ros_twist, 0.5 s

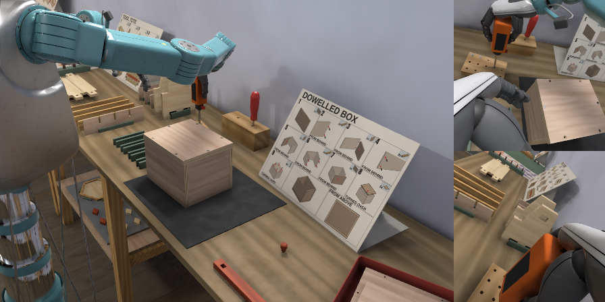R 606 -260 182, -6 14 -99, 71 71 6, 34, tips 1 22 122, 21 68 124, 6 73 127. L 371 -163 287, -62 -58 -52, -78 37 51, 96, tips 16 13 123, 21 -104 125, 4 -106 126. Base. Camera -672 -934 739, 80 35 -48, 41 -91 1

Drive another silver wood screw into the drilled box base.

right_twist: {linear: {x: 0.000, y: 0.000, z: 0.063}, angular: {x: 0.00, y: 0.00, z: 0.00}}
right_gripper: {position: 0.019}
right_thumb: {thumb_x: 0.000, thumb_y: 0.000, thumb_z: 0.000}
right_index: {index_x: 0.000, index_y: 0.000, index_z: 0.000}
right_middle: {middle_x: 0.000, middle_y: 0.000, middle_z: 0.000}
left_twist: {linear: {x: 0.000, y: 0.000, z: 0.000}, angular: {x: 0.00, y: 0.00, z: 0.00}}
left_gripper: {position: 0.096}
left_thumb: {thumb_x: 0.000, thumb_y: 0.000, thumb_z: 0.000}
left_index: {index_x: 0.000, index_y: 0.000, index_z: 0.000}
left_middle: {middle_x: 0.000, middle_y: 0.000, middle_z: 0.000}
cmd_vel: {linear: {x: 0.000, y: 0.000}, angular: {z: 0.000}}
